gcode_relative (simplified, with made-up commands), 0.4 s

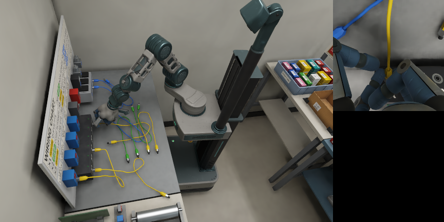R 595 76 879, 47 4 -88, 56 76 33, 32, tips 0 -31 128, -24 0 98, 0 20 153, -21 0 153. Base. Camera 415 835 1916, -15 -62 -77, -99 12 10

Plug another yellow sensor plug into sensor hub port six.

G91 G1 X3.8 Y0.0 Z0.1 A0.0 B0.0 C0.0 S17.1
